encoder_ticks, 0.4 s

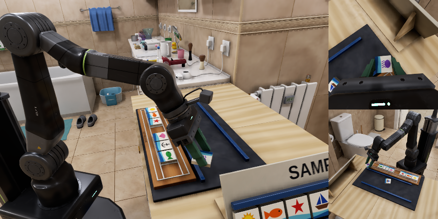R joints -9 21 81 -8 49 17, 626 -1 84, 50 -3 -87, -7 -100 0, 47. Torso joints 208. Base. Camera 663 -418 430, -28 85 -45, 96 28 -6
1947,2283,2968,1953,2610,2236,47,208,0,0,2048

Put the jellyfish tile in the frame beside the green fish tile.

2030,2268,2939,2208,2675,1725,37,209,0,0,2048
